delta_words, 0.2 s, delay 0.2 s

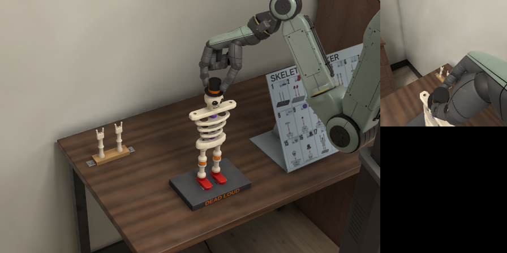R 95 867 1365, -20 90 -38, -88 1 48, 16, tips 23 32 149, 22 80 150, 8 54 75, -14 51 67. Base. Camera 1216, 2 60 80, 100 -3 0

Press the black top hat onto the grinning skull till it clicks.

R right 2 up 7 away 6 open 12t498491500i498509500m500499508r501497509 B500500500
